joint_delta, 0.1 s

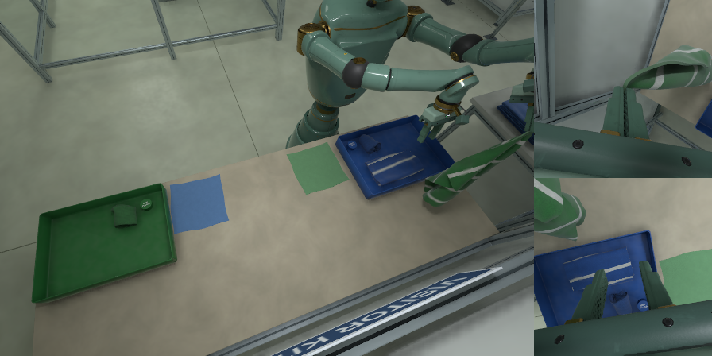R joints 107 2 -86 58 123 -113 93, 581 0 412, 25 0 -97, 1 -100 0, 40. L joints 104 1 -33 37 63 -109 -37, 715 157 567, 67 0 -75, -75 0 -67, 2. Torso joints 402. Base. Camera 880 -745 1094, -42 18 -89, 33 94 4

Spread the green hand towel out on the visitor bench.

L500500500500500500501498
